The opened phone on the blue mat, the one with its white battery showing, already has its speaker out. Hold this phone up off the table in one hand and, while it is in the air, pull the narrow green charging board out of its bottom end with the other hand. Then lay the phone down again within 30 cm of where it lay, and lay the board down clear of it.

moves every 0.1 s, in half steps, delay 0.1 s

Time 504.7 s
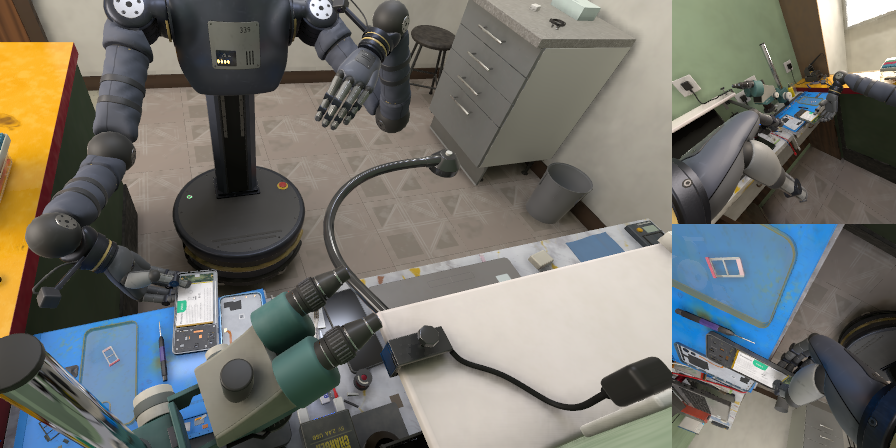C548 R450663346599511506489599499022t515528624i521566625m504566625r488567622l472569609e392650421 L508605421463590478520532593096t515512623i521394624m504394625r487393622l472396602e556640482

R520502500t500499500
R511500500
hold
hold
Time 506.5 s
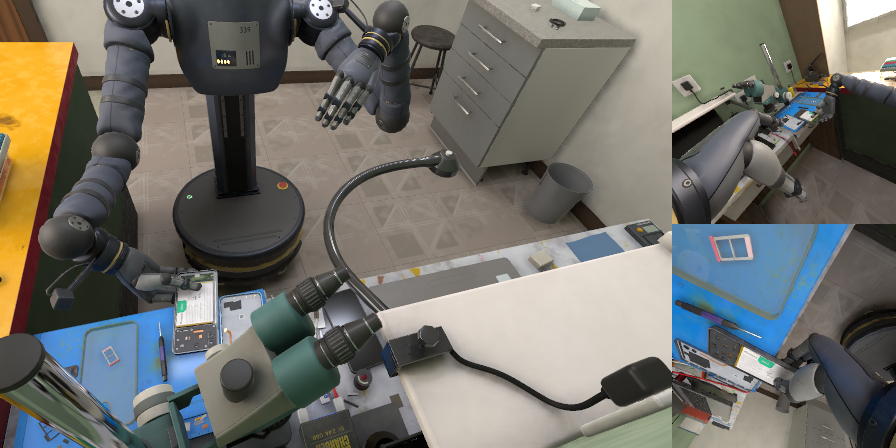C548 R453663346599511506489599499001t515538624i522553625m504554625r487554622l472552609e394650421 L508605421463590478520532593096t515512623i521394624m504394625r487393622l472396602e556640482

Ri497473485m501486492l501498500
hold
Rm498507500r500511500l499513501
Rm498510500r501510499l500511501
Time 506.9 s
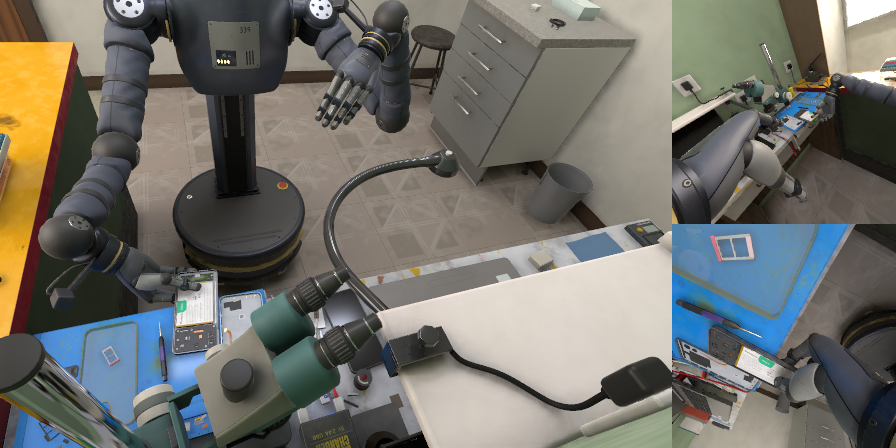C548 R453663346599511506489599498000t515538624i521553625m509554625r487554622l471551610e394650421 L508605421463590478520532593096t515512623i521394624m504394625r487393622l472396602e556640482

Rm497511500r502510498l501512500
Rt509540473i498479490m495505499r501505498l499508500
Rt511538475i498478490m497498500r500496499l498507501
Rt511535476i497476489m501491500r499491499l496504501
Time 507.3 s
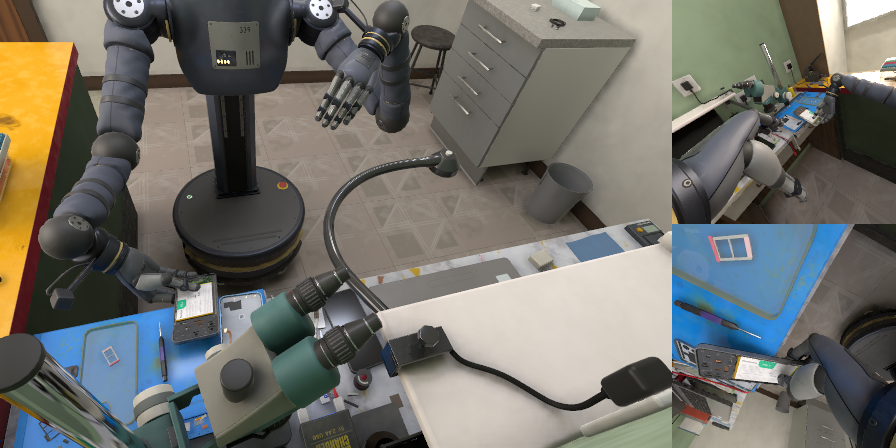C548 R453663346599511506489599499001t512546621i523558627m504567625r488572621l470567610e394650421 L508605421463590478520532593096t515512623i521394624m504394625r487393622l472396602e556640482

Rt511533477m503489500l499498500
Rt511533477i496474488l501496500
Rt511534477i497477490r500493499l502496500
Rt511534478
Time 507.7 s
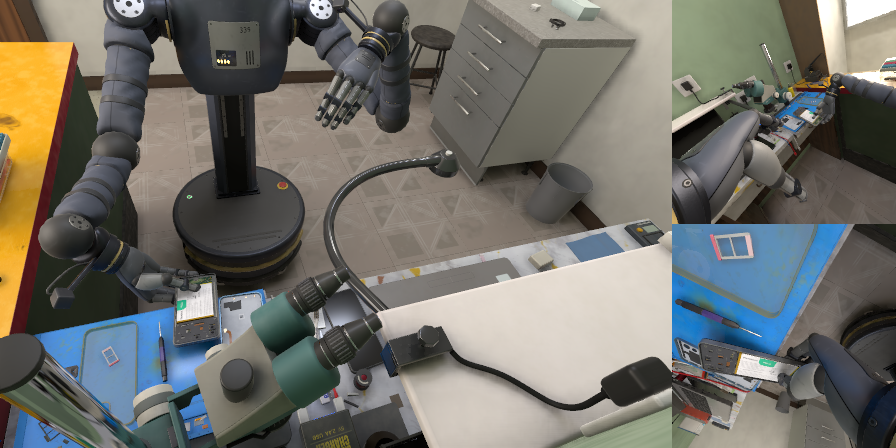C548 R453663346599511506489599499000t513546621i522559627m507563628r487568622l469566611e394650421 L508605421463590477520532593096t515512623i521394624m504394625r487393622l472396602e556640482

Rt511533478m499494498
Rt512533478r501495499
Rt513533478
Rt513533479i501480492 Lm500501500
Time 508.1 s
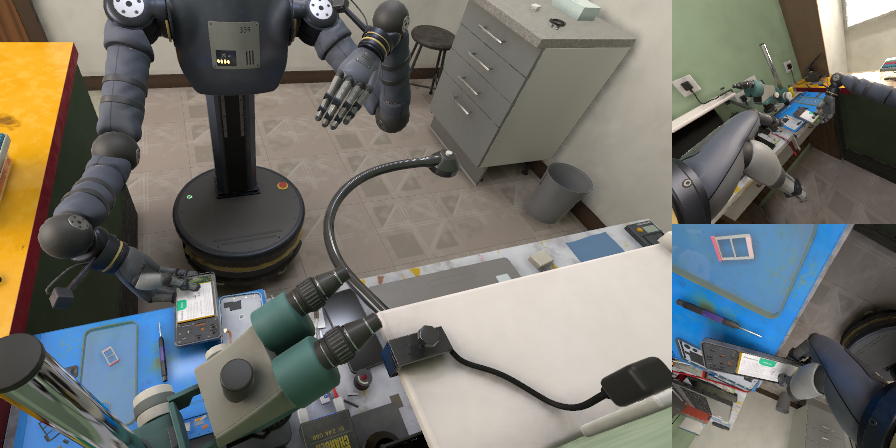C548 R453662346599511506489599499001t512545621i519559627m506563628r487568622l470565611e393650421 L508605421463590477520532593096t515512623i521394624m504394625r487393622l472396602e556640482

Rl500499500 Li498500500m500515500r500508501l500501501
Rt513532480i499479492 Li496500500m500547485r500538496l502520507
Rr500495498 Li495500500m501554465r502562471l505552498
Rl500501500 Lm502539454r503551451l507561471
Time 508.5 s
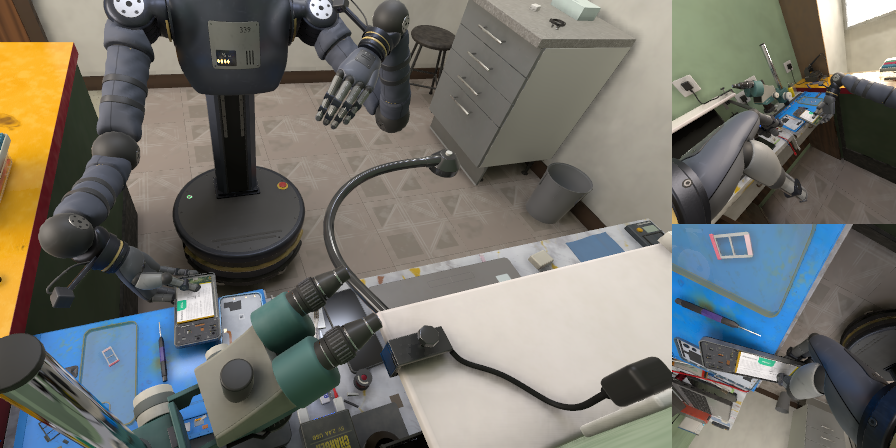C548 R453662346599511506489599499001t514545622i522559627m506563628r488568622l470564611e393650421 L508605421463590477520532593085t515512623i518395624m504430617r487422620l473410608e556640482

Rt512531480 Li498500500m502516466r503523453l505538452
Rr500496499 Lm501504484l502511465
Rt512531481i499479491 Ll500499484
Rt512530481 Lr500500498
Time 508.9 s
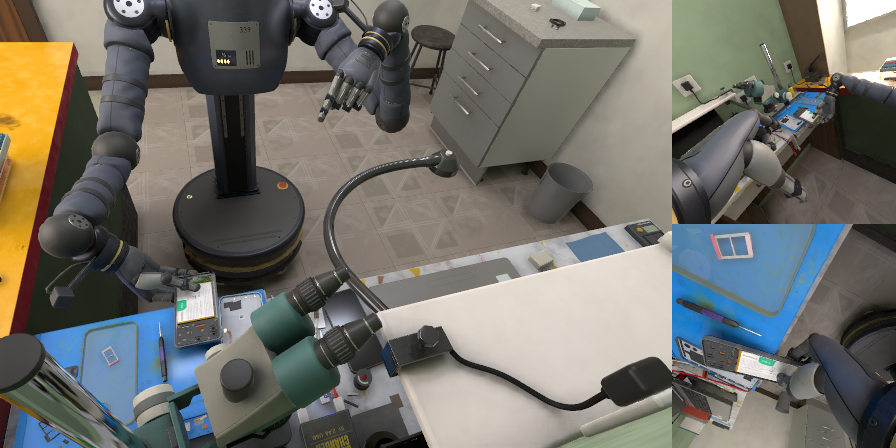C548 R453662346599511506489599498001t514545622i521559627m506563628r487567622l469565611e393650421 L508605421463590477520532593072t515512623i515395624m506456575r490460568l479461563e556640482

Rm499494497 Lr500500499
Lt500499500i500501500l500500499
R499496499 L493502493499502496500t500491502i500509502
R499486501t512530482 L482504487497508492500t500487501i500512501
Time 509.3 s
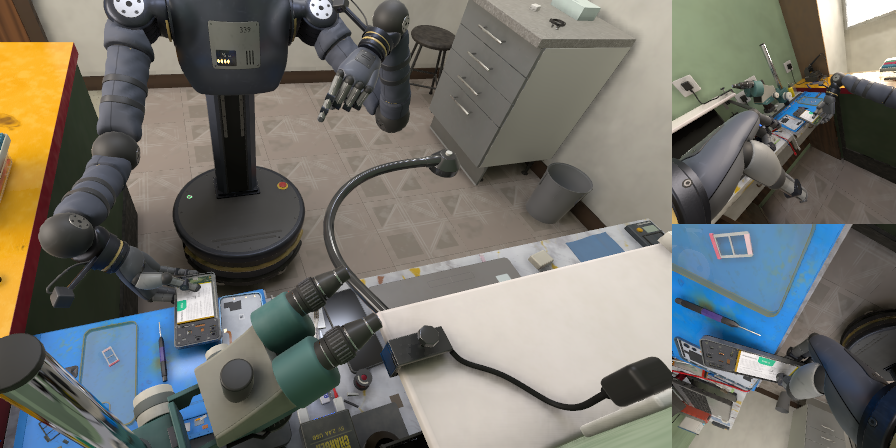C548 R453662346599511506489599499001t515545622i523559627m506563627r487567622l469565611e393650421 L508605421463590477521532593070t515511623i515396624m506456575r490460566l478461560e556640482

R499466510t511530482 L465504479494514483500t500486501i500515501
R504444521501496499500t509529483i496477491r500498499 L452506471493518476500t500489500i500512500
R515438535501492499500t506526484m500496499 L444506469492522472500t500489500i500512500
R528444545501490501500t504525485e506500500 L442508467492522472500t500488500i500511500
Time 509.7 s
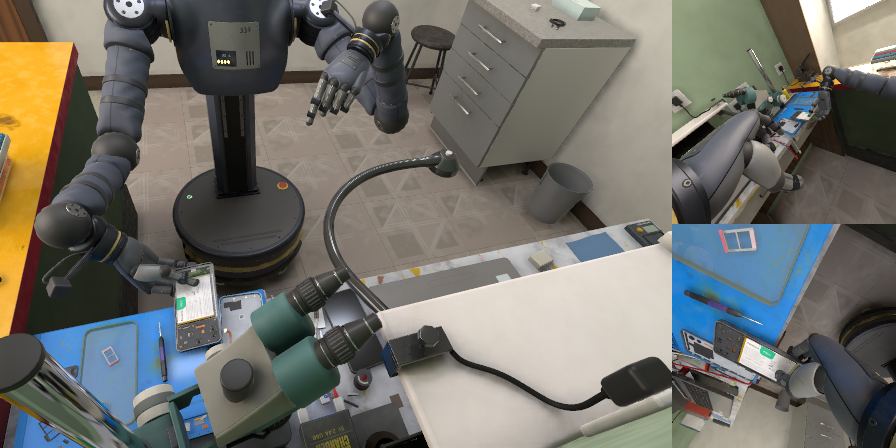C548 R454654349599511507489599499000t520549621i518563628m506562627r487563620l469565611e394650421 L500607416474594477535531588045t515495625i515414625m506456575r490460566l478461560e553636474

R535454552503488503500t502522487e494500500 L445510467492522472500t500490500i500505500
R535454552501486501500t500525485i504480494m501494499e484494496 L445508467492522472500t500497500i500504500
R535454552501486501500t499524485e480488491 L442508467490522473500t500498500
R535454552501486501500t497523486i504481494e480482489 L441508469490524473500t500497499i500506499m500500499r500500499
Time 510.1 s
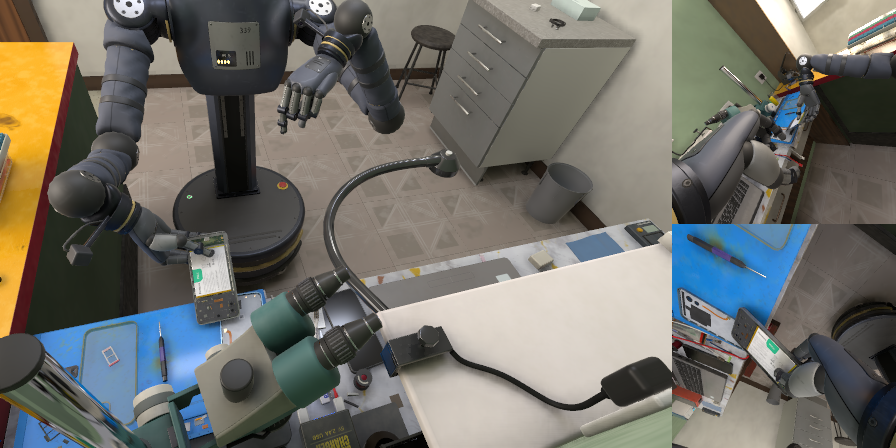C548 R461644361598513516487599499000t523550620i518564628m506560627r487563620l469565611e392649420 L489609408490596475556526579030t515485625i515423625m506456575r490460566l478461560e546631465

R534458548501488501500t495520489i502478493m501499500e483480489 L444510469492524472500t501483497i502519497m500500497r500500497l501500498
R530464541501490501500m501500500e486480489 L445508467490522470500t500499500i500499500m500501500r499500500l501500500
R521474533501492501500t494520488m500499499e489484491 L444510469490522473500t500504501m500500501r500500501
R515478524500494500500e493488493 L444510469490522473500t499508501l500500501
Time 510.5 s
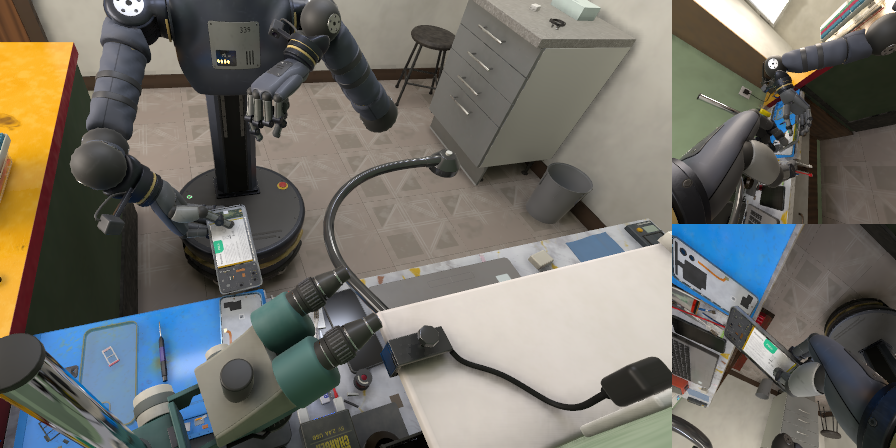C548 R468636371596514524486599500000t523549621i522564628m507562628r487563620l469565611e389645418 L477611401506595469573517566019t515477624i516430625m506457573r490460565l479461559e539625458

R508486514500496500500t493521488m500497499e496492496 L444514466490522473500e477458474
Rm500497499 L448520462490522473500e477458477
L466532457492518477500
Rt493521487 L486546455494512486500
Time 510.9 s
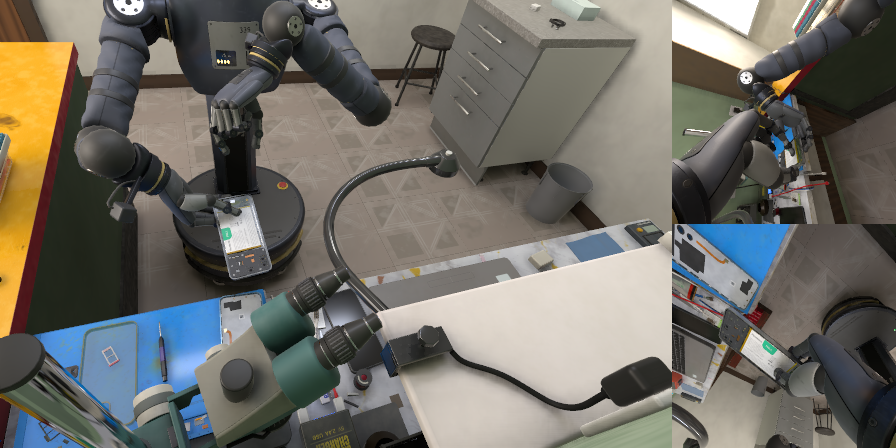C548 R469634373596514526485599500000t522549621i522564628m507563628r487563620l469565611e388644417 L466614392520590461585504553028t515483624i515424625m506456574r490460566l479461560e533618453

L502546462497508492500
L509538472
L507524484
Rm500495498
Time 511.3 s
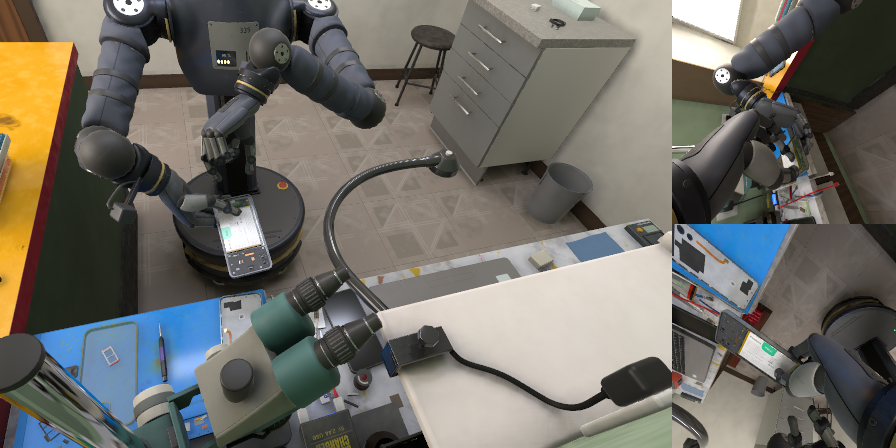C548 R469634373596514526485599500000t521549621i522564628m507563628r487564620l469565611e388644417 L467623385523588459588500548028t515483624i515424625m506456574r490460566l479461560e532621453

hold
Rt495522487
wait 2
Lt500495500i505495500
Rr500499500
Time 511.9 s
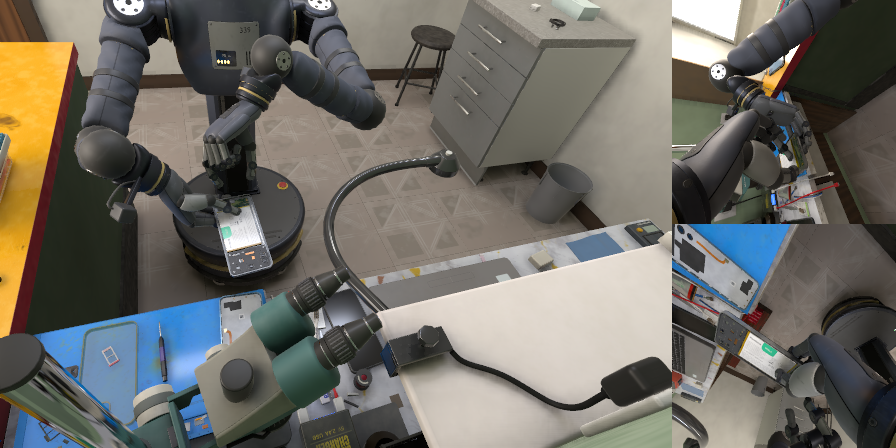C548 R469634373596514526485599500000t520549621i522564628m507564628r487564620l469565611e388644417 L467624384523588459588500548028t515483624i516424625m506456574r490460566l479461560e532621453

Li504496500
Rt495522486
hold
Rr500499499
Ri498480494r500498499
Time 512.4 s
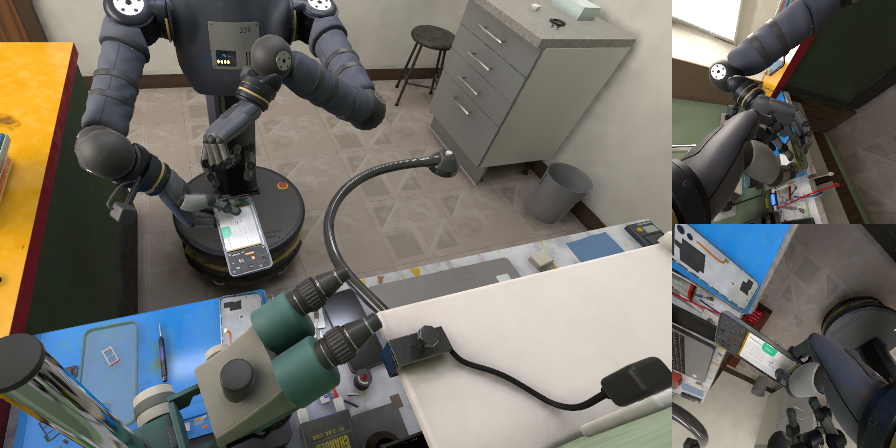C548 R469634373596514526485599500000t520549620i522564628m507564628r487563620l469565611e388644417 L467624384523588459587500548026t515478624i521419625m506456574r490460566l479461560e532621453

Rr500499500
hold
Rt495522487i499479493
Rt495522486m500495498r500497499
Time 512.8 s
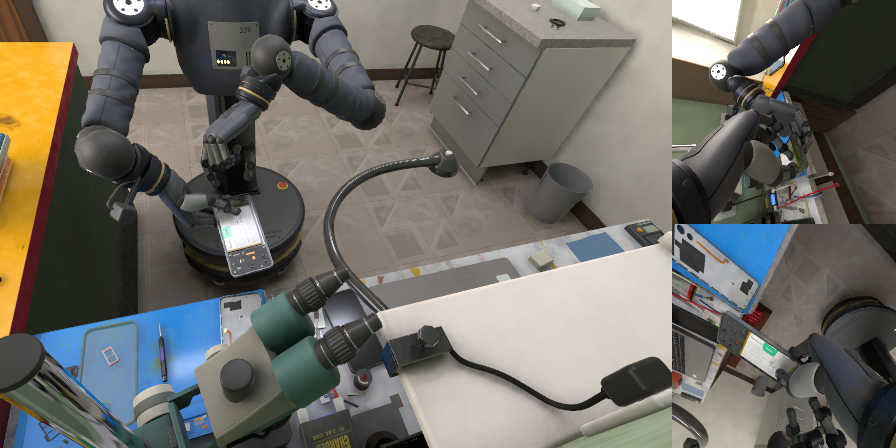C548 R469634373596514526485599500000t519549620i521565628m507564628r487563620l469565611e388644417 L467624384523588459587500548026t515478624i521419625m506456574r490460566l479461560e532621453

Rt496522487m500494498r500499499
hold
L500500500
Rt496522486 L500504494503500500500
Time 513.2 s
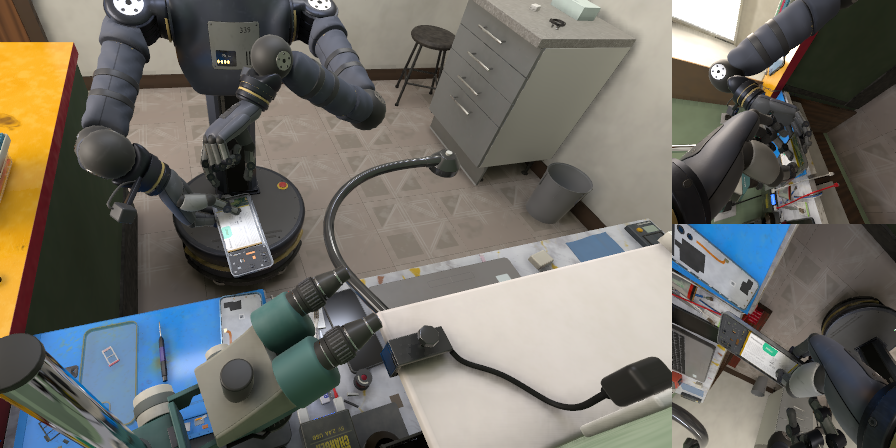C548 R469634373596514526485599500000t519549620i521565628m508564628r487563620l469565611e388644417 L467624384523588459587500548026t515478624i521419625m506456574r490460566l479461560e532621453

L501508490507502501500
L503512483511502503500
L502514479513504504500
Ri500481494 L502514479511504503500
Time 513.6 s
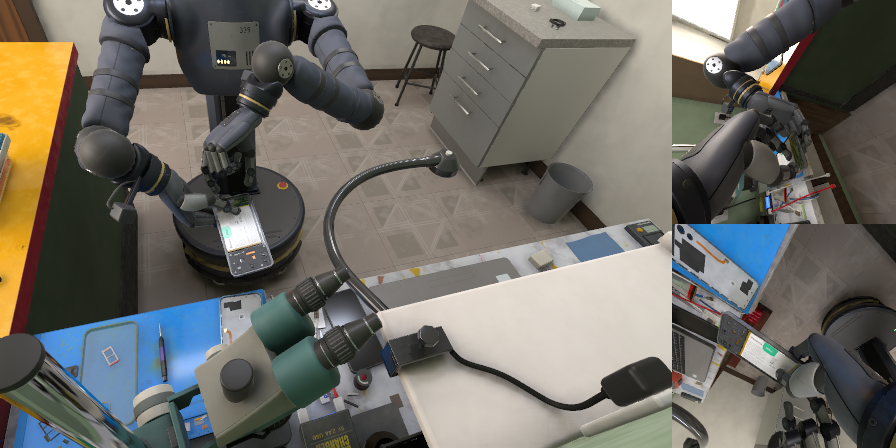C548 R469634373596514526485599500000t519550620i521565628m508564628r487563620l469565611e388644417 L467626381520592465588498547026t515478624i521419625m506456574r490460566l479461560e530621452

L503512483510502501500
Rt496522486 L503508489507502501500
L503506492504502501500
L501504496
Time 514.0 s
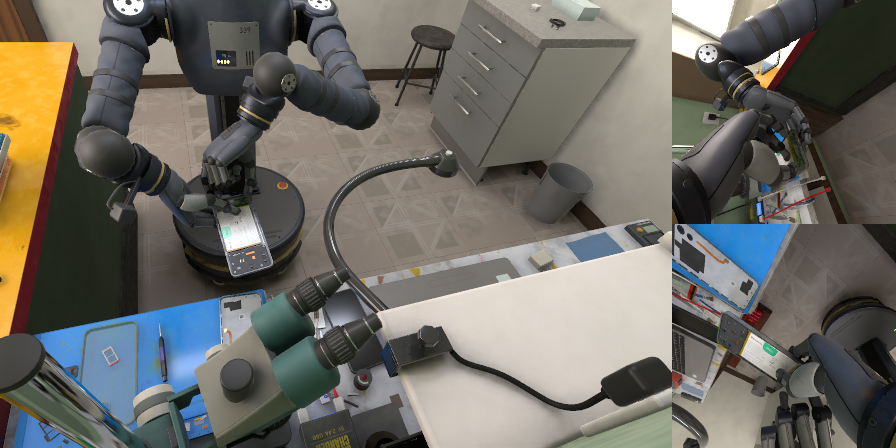C548 R469634373596514526485599500000t519550620i521565628m508564628r487563620l469565611e388644417 L468629378519594470589496545026t515478624i521419625m506456574r490460566l479461560e528620451

Rt496523486
Rm499494497
hold
L500500500
Rm500493498 L499504501503496500500
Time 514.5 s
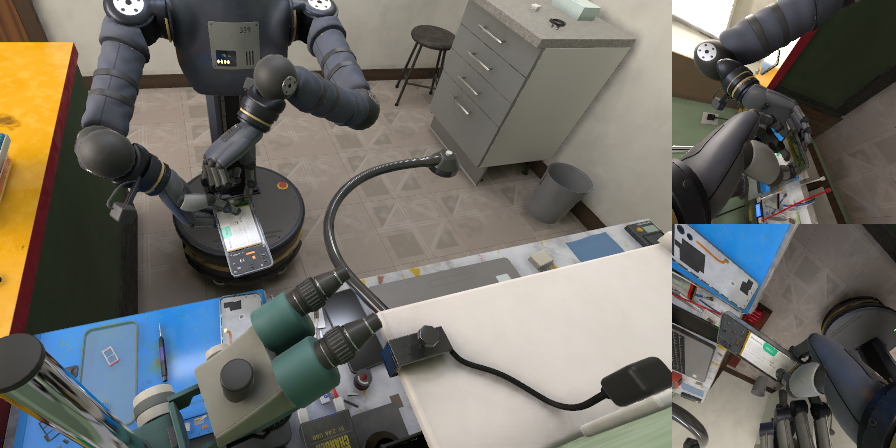C548 R469634373596514526485599500000t519550620i521565628m507564628r487563620l469565611e388644417 L468629378519594470589497545026t515478624i521419625m506456574r490460566l479461560e528621451

L496508501506494500500
Ri499480494 L496510501
L497510503
L500512506
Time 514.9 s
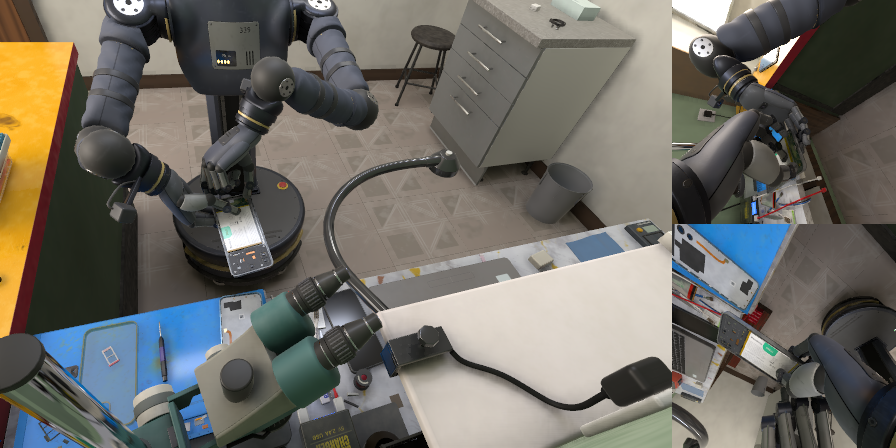C548 R469634373596514526485599500000t519550620i521565628m508564628r487563620l469565611e388644417 L467631378519594473588495547026t515478624i521419625m506456574r490460566l479461560e528621451

Rr500499500 L501510504
L501508501i501500500
Rr501498499 L500504500501500499500
Li502500501
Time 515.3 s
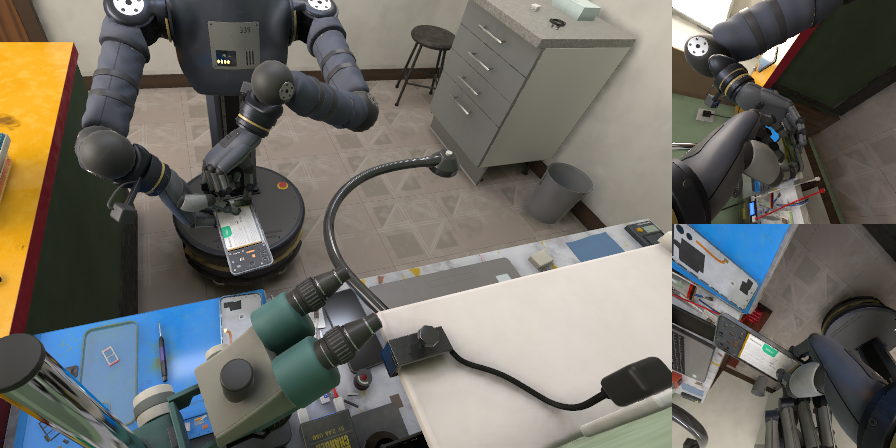C548 R469634373596514526486599500000t518550620i521565628m508565628r487565621l469565611e388644417 L467632379519594473588496547026t515478624i521418625m506456574r490460566l479461560e528622451

hold
Rm499492497r500498499
hold
Rr501497499 Li500500499
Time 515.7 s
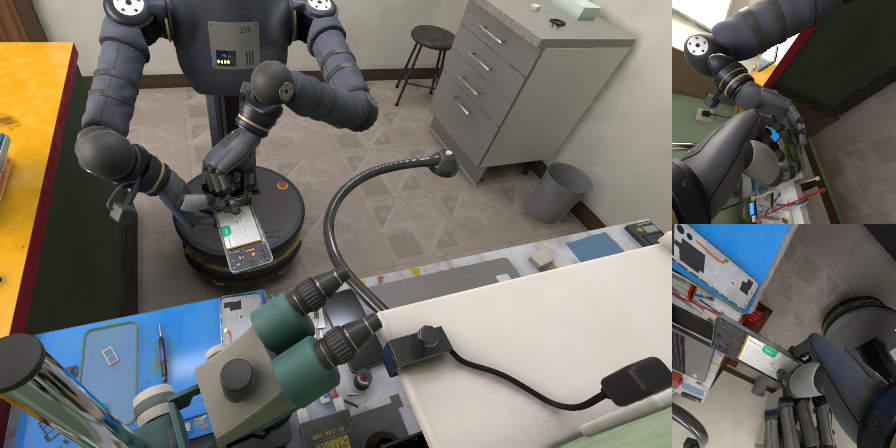C548 R469634373596514526486599500000t518550620i521565628m508565628r487567620l469565611e388644417 L467632379519594473588495547026t515478624i522419626m506456574r490460566l479461560e528622451

Rr501497499 Li499499499
L500504503501500501500i498499499
Rr500498499 L501504501499500504500
L504504501496500507500i499500500
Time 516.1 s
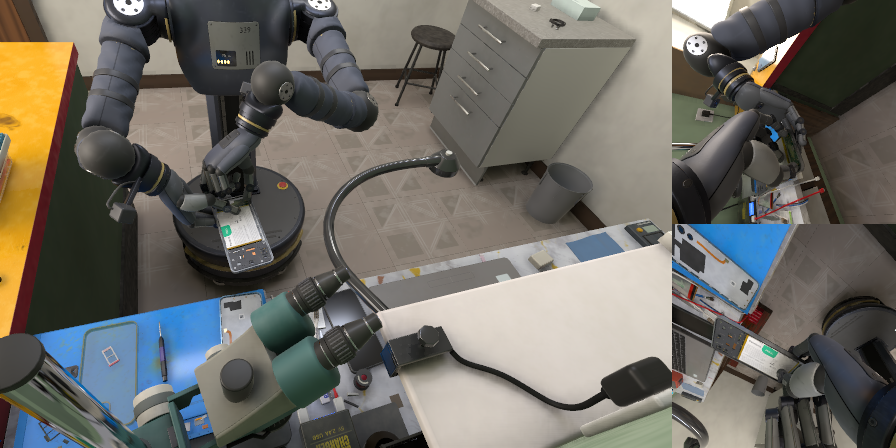C548 R469634373596514526486599500000t517550620i521565628m508565628r488567620l469565611e388644417 L467632379519595473588496547026t515478624i520418625m506456574r490460566l479461560e528623452

Rt498522486r501498499 Li501501500
Rm499491496 Li502501501
L499502501t501500501
Rt499522486r500498499 Lt502500501
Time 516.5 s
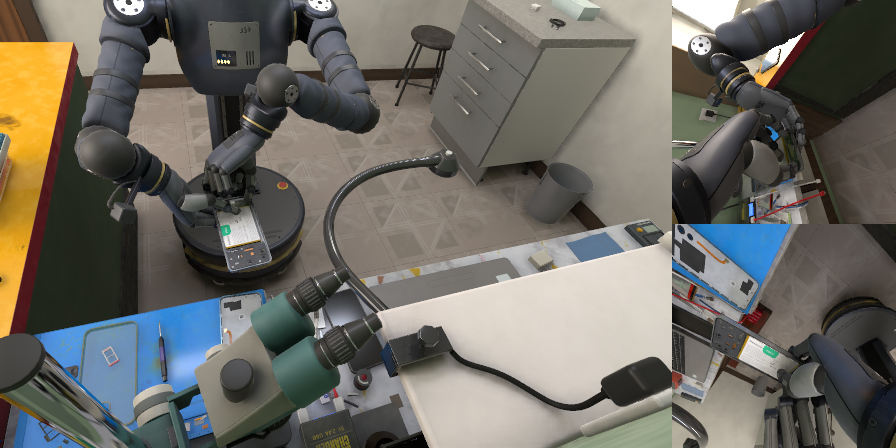C548 R469634373596514526485599500000t517550620i521565628m508566628r488568620l469565611e388644417 L468633379516595472588499548025t515477624i521419625m506456574r490460566l479461560e529624452

Lt501491500i500509500
Lt501483499i500516500
Rr501497499 Lt502477496i500514499
Rr501497499 Lt502474494
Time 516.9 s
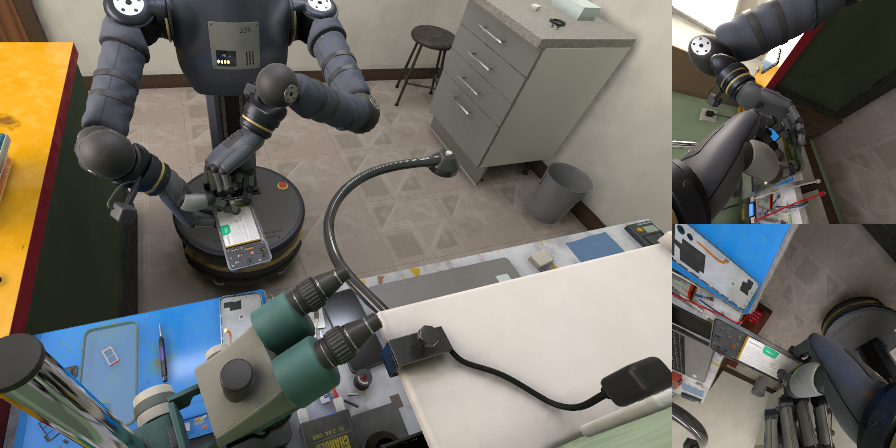C548 R469634373596514526485599500000t517551620i522565628m507566628r488569620l469565611e388644417 L468632379516594472588499548020t515474626i521422627m506456574r490460566l479461560e529624452

Lt503470490
Rm499490496r500498499 Lt502471489
Lt501475490
Lt500478491
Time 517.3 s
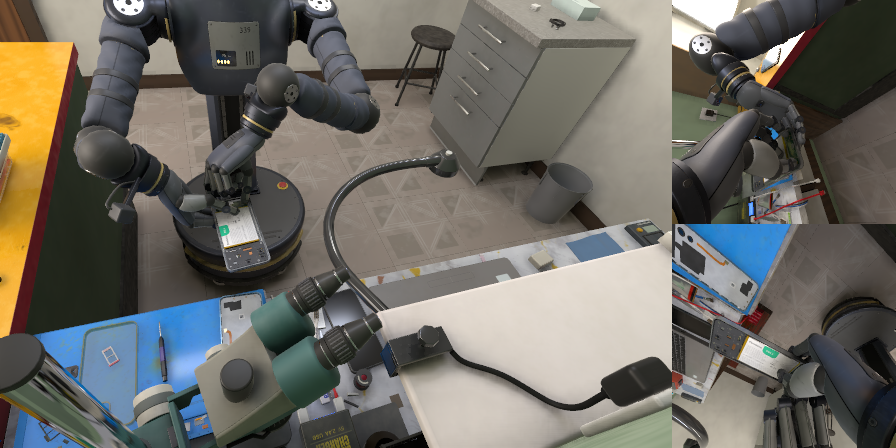C548 R469634373596514526485599500000t517551620i522565628m507566628r489569620l469565611e388644417 L468633379516595472588499548018t515470625i522418627m506456574r490460566l479461560e529624453

Rr501498499 Lt500480491
hold
Lt501480491
Rt500522486 Lt502478491
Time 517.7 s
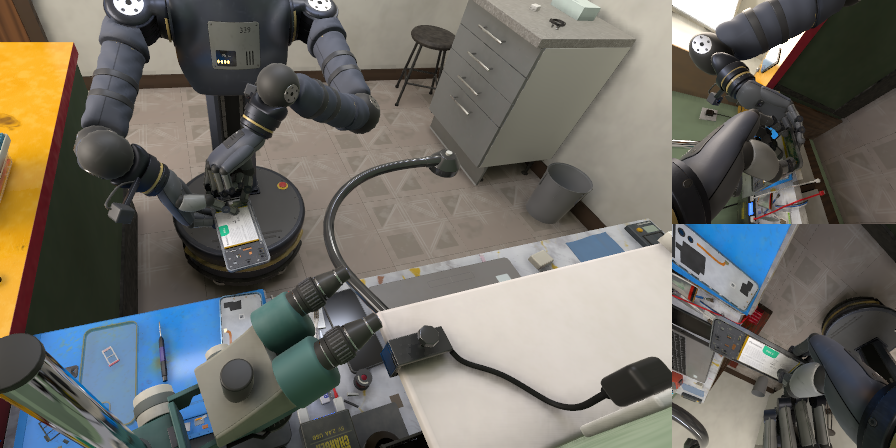C548 R469634373596514526486599500000t517551620i522565628m507566628r489569619l469565611e388644417 L468633379516595472588499548018t514470624i522418627m506456574r490460566l479461560e529624453

Lt503476491
Rt500522487i499483495m499489497 Lt504474491
L499504501499500504500t504472491
L501506501499500507500
Rr500499499
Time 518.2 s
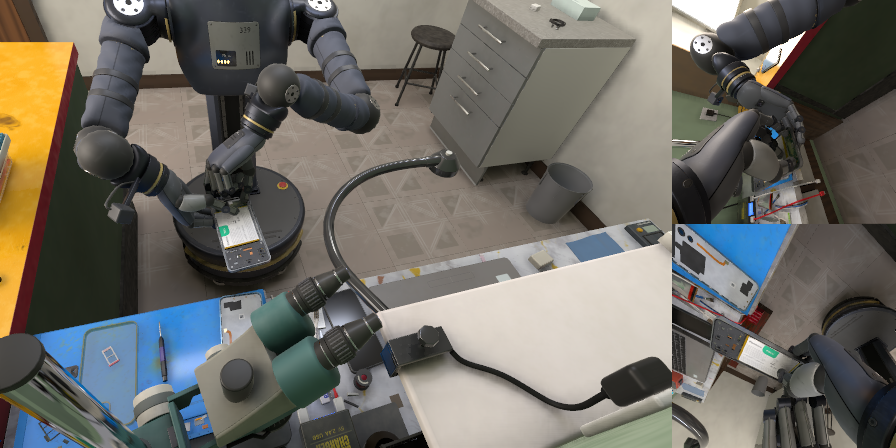C548 R468634373596514526485599500000t517551620i522566628m507567628r489569619l469565611e388644417 L468633379514595471588502548017t515468624i522417627m506456574r490460566l479461560e530625453

L499504501499502501500
hold
L497502500
Rt501521487 Lt508512500i499503498
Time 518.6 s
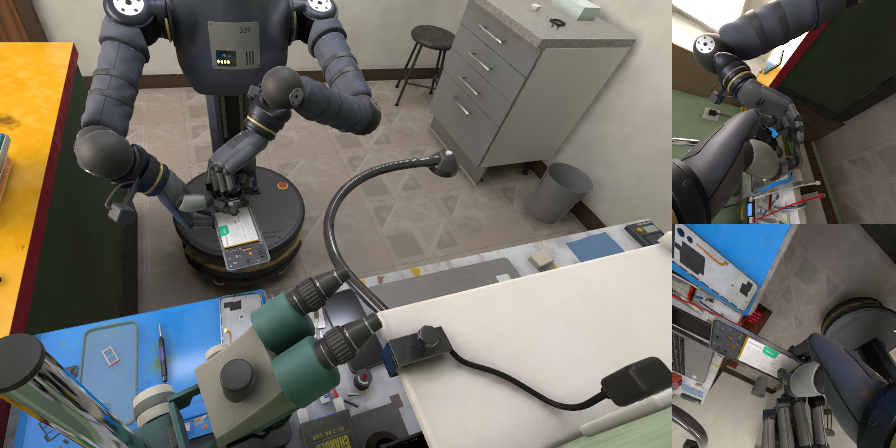C548 R468634373596515526485599499000t517551620i522566628m507567629r489570619l469565611e388644417 L468633380513595470588503548016t515467624i522416627m506456574r490460566l479461560e531626454

Lt514522498i498502497
Lt521522497i498501497
Lt521517496i499500499
Rm500488495 Lt513514498i500500501
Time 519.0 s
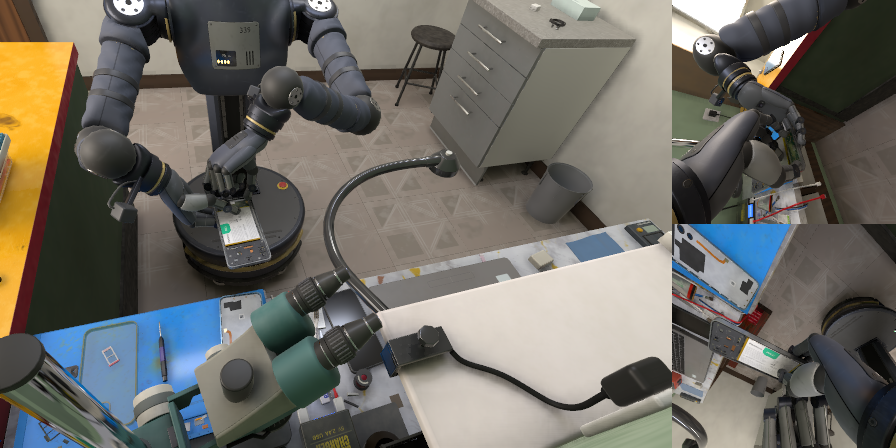C548 R469634374595514526485599499000t515551620i522566628m507567629r489571619l469565611e388644417 L468633379513595470588503547030t527482622i520419624m506456574r490460566l479461560e530626453

Rt504521487r500497499 Lt507515500i501500502
Rm499487495 Lt503514501
Rr500497499 Lt502513500
Rt506521486r500497499
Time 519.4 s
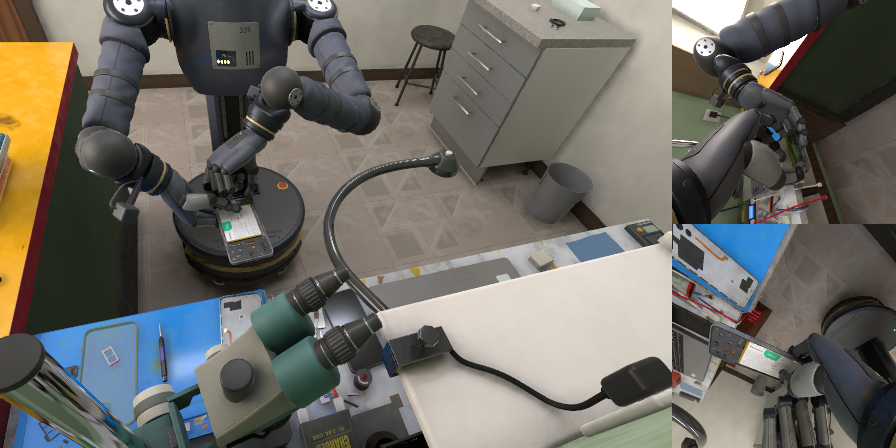C548 R470634374595514527485599500000t514551620i522566628m507567629r489572619l469565611e388644417 L468633379513594470588503547032t529485623i521419625m506457574r490460566l479461560e530626454

Rr500498499l501499500 Lt504512500i501498500
Rt506521487 Lt506512500i501497500
Lt509511499i501496499
Rt507521487l500499499 Lt511511498
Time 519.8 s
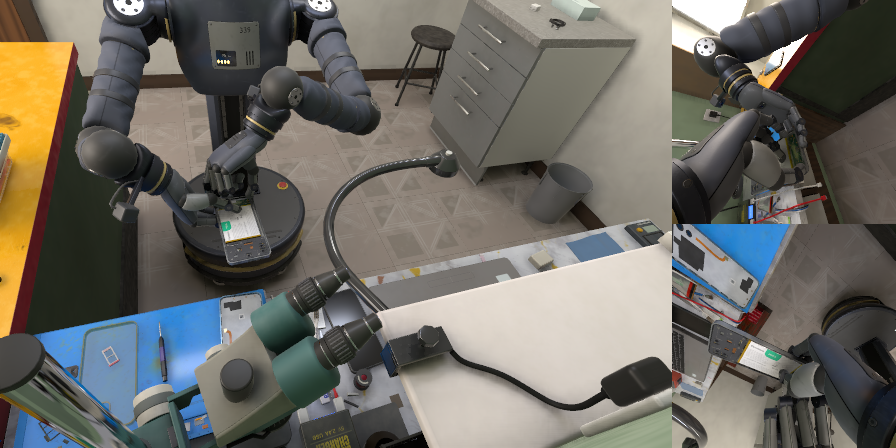C548 R470634374595514526486599500000t514551619i522566628m507567629r489572619l470565611e388644417 L468633379513594470588503547033t528486623i521419625m506457574r490460566l479461560e530626454

Rl500498499 Lt500506501i500495500
Lt490503502
Rr500498500l500500501 Lt485502502i499502501
Rl500501501 Lt484502500
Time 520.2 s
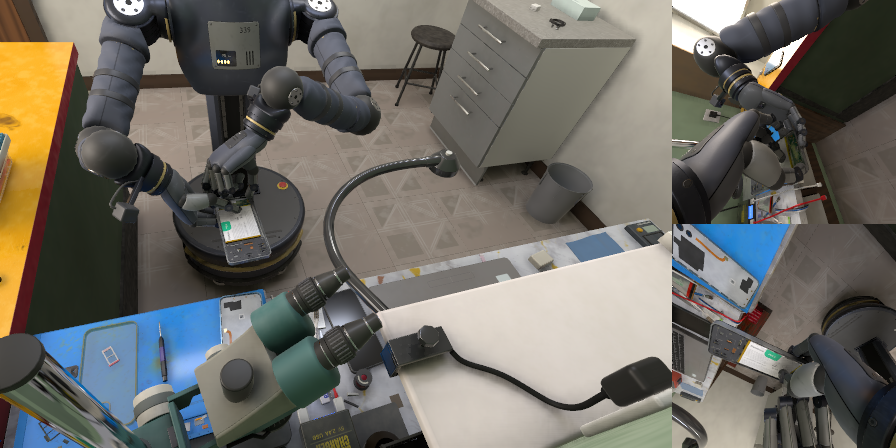C548 R469634373596514526485599500000t515551620i522566628m507567629r489572619l469563610e388644417 L468633379513595470588503547035t523485624i521414625m506456574r490460566l479461560e530626454

Rl501501500 Lt485502499i500503500
Lt487502499i500504500
Li500505499
Rl500501500 Lt498503500i500506499
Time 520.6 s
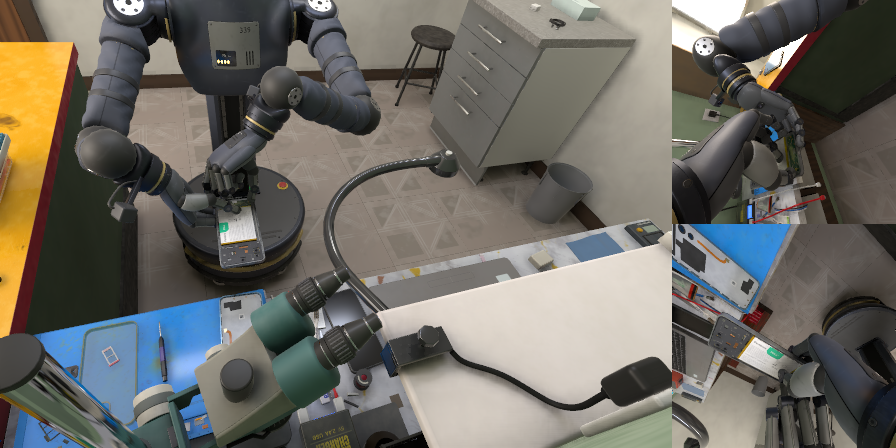C548 R469634373596514526486599500000t516551620i522566628m507567629r489571619l470564611e388644417 L467633379513595470588503547031t505483623i521417626m506456574r490460566l479461560e530626454

Lt505504501i500507499
Rl499501501 Lt512505502i501508500
Rm499487495l500500501 Lt516506501
Rt506522486
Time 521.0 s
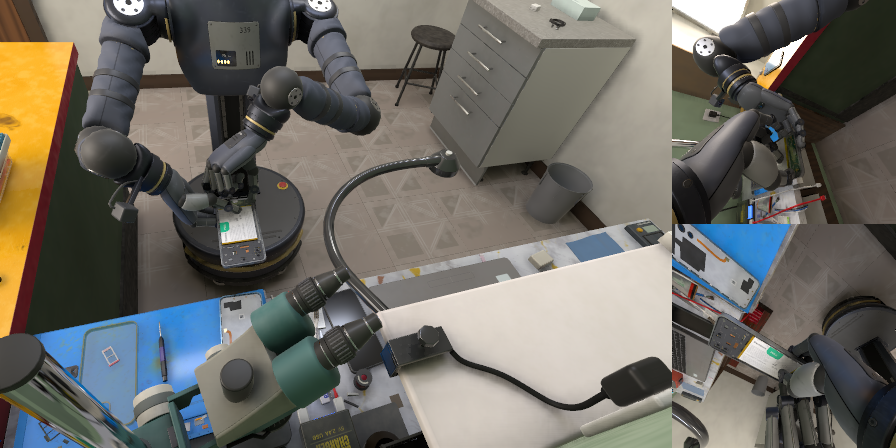C548 R470634374596514526486599500000t515551620i522566628m507567629r489571619l469565611e388644417 L467633379512595470588503547032t512485624i522419625m506456574r490460566l479461560e530626454

Rl501499499
Rt507522486i498481494m495502497r498498502
Rm494510497r497493503
Rm493510497r497490502
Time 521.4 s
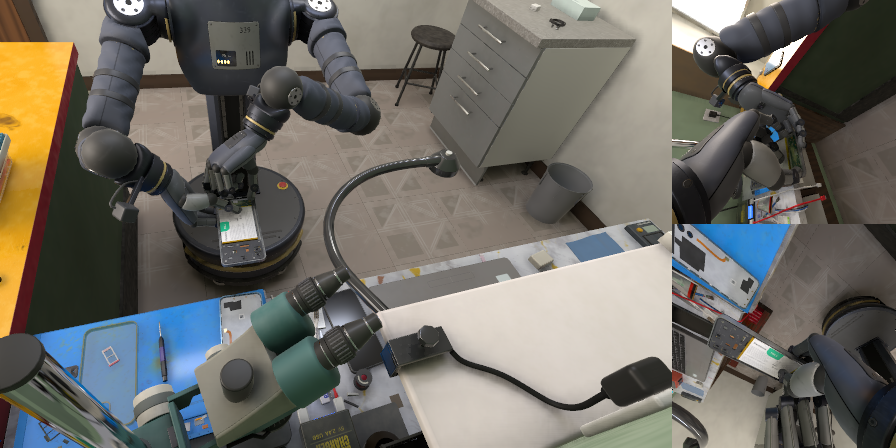C548 R470634374596514526486599499001t516552619i523566628m504570627r488572621l470564611e388644417 L467633379513595470588503547034t519487624i522419625m506456574r490460566l479461560e530626454

Rt506520487i498481495m495506496r498489502l500500501
Rt506520487i498481495m501497499r500486499l499501501
Rm504494501r503486496
Rm504494502r505491496l501500500
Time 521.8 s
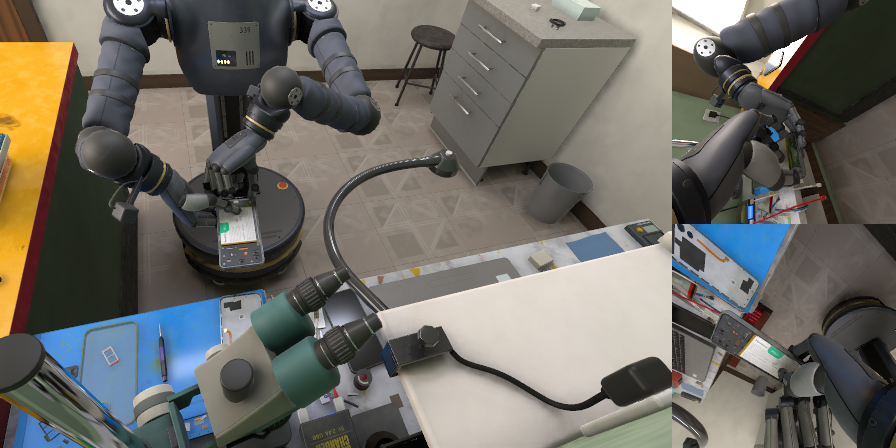C548 R470634374596514526486599499004t517552619i522568628m501575624r484568625l469565612e388644417 L467633379512595470588503547035t519488624i522420625m506456574r490460566l479461560e530626453

Rr506497497
Rt504520487r506501497 Lt489501500i498497500
Rr504502497 Lt483500499i497496500
Rr500501497 Lt479499498i496495500
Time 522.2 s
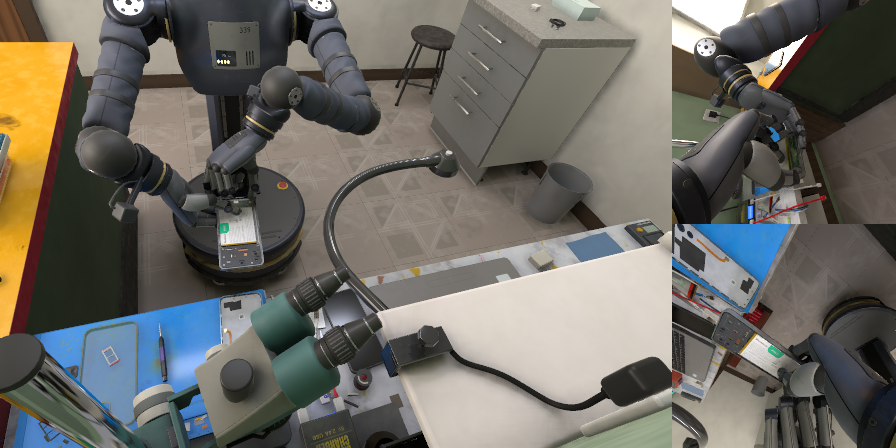C548 R469634373596514526486599499002t517553619i523568628m504571626r491570622l470565612e388644417 L467633379512595470588503547034t513487624i521419625m506456574r490460566l479461560e530626454

Rr496498497 Lt485501497
Rt504519488r494495498 Lt496502499i500501500
Rr495492499 Lt504502501i503505500
Rr496490501 Lt507502501i506509499
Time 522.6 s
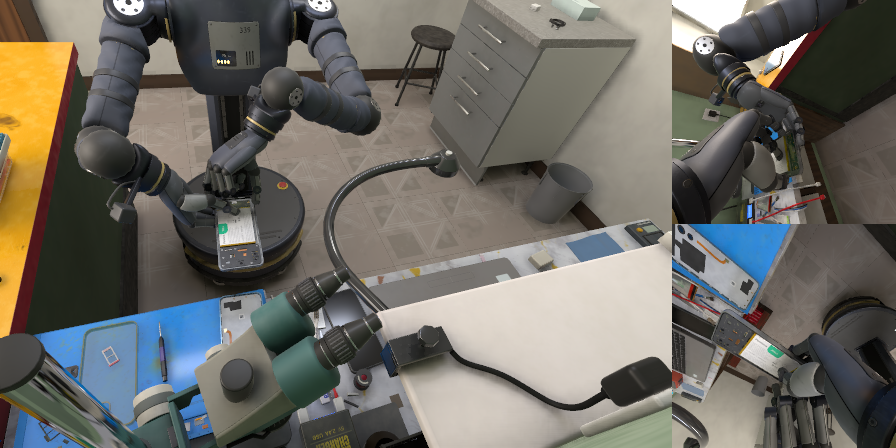C548 R469634373596514526486599500002t517553619i522568628m504571626r486570620l470565612e388644417 L468633379513595470588503547037t498487622i518415625m506456574r490460566l479461560e530626454

Rr499490502 Lt505501501i506512499
Rr503491502 Li505513498
Rr506491500l500499499 Li501512499
Rr506491497l499499499 Li498510500
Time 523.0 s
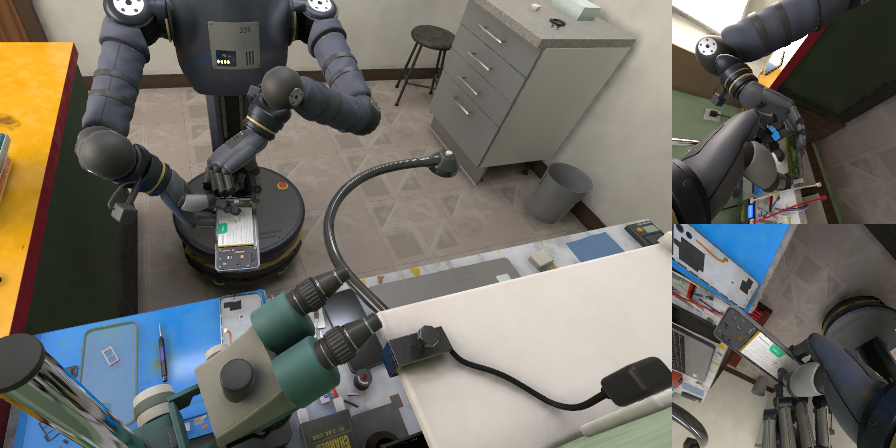C548 R469634374596514526486599500002t518552619i522568628m504570626r485567624l470565612e388644418 L468633379512595470588504548035t504489623i525421624m506456574r490460566l479461560e530626454

Rr506495496l499499498 Li494507501
Rt502520488r505501497l500500499 Li491503502
Rr503504497l501501501 Li490501501
Rr498504497 L501502499i493499500
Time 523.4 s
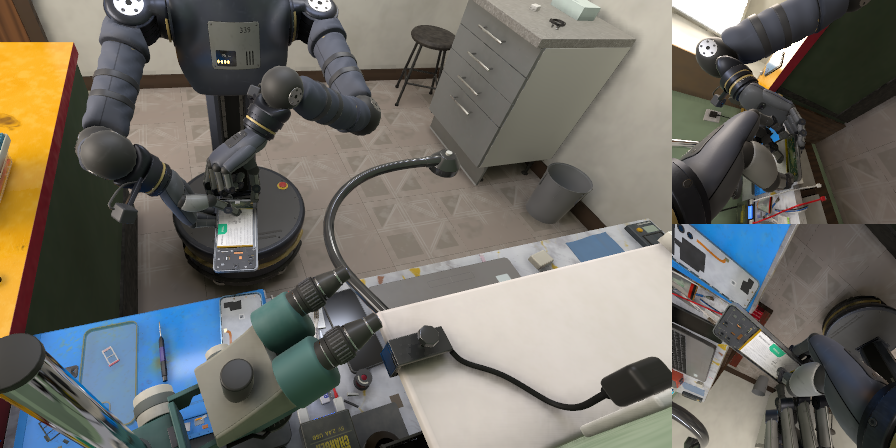C548 R469634373596513526486599500002t518552619i522568628m504571626r492569622l469564610e388644417 L467633379512595470588504547036t504489623i517420627m506456574r490460566l479461560e530626454

Rr494501497 L499496499i500499498
Rr494497498 L499486499i509495498
Rr496496501 L499478501i511493497
Rt502519487r500496503 L499482504i508499499
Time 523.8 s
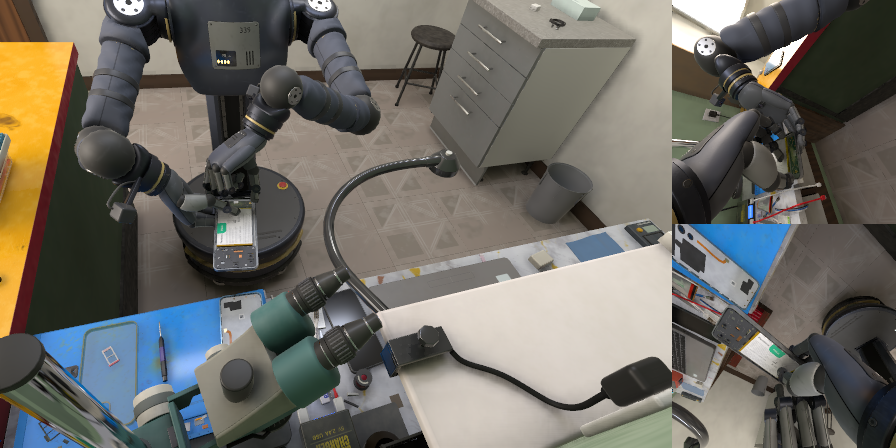C548 R469634373596514526486599500002t518553619i522568628m504570626r486570619l470565611e388644417 L467631379513595470588503547038t504489623i519416625m506456574r490460566l479461560e530624453

Rr503492502 L500492503i501503501
Rr505492502 Li497504502
Rt502520487r505493501 Li497503501
Ri499479494r503496499
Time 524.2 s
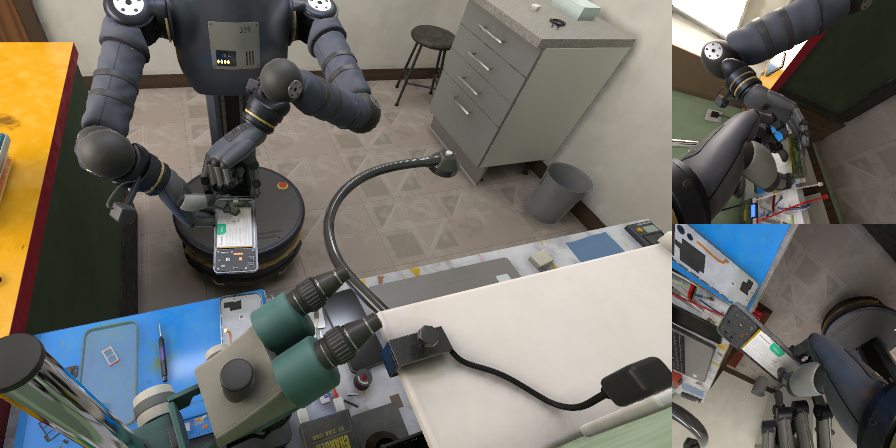C548 R469634373596514526485599500002t518552619i522568628m504570626r489565623l470565611e388644417 L467630379513595470588503547037t504489623i522417625m506456574r490460566l479461560e530624453

Rr500500497
Rr496507498 Lt505501501
Rr493509498 Lt511489501
Rr493508497
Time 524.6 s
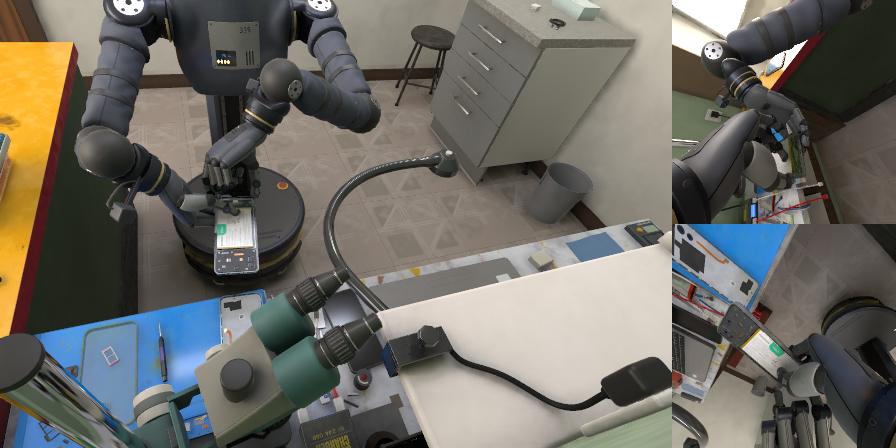C548 R469634373596514526485599500001t518553619i523568628m504570626r488570622l470565611e388644417 L467630379513595470588503547037t507489624i521418625m506456574r490460566l479461560e530624453

Rr495502497 Lt506491500
Rm501498499r501496500
Rr504494502
Rm501497498r505494502
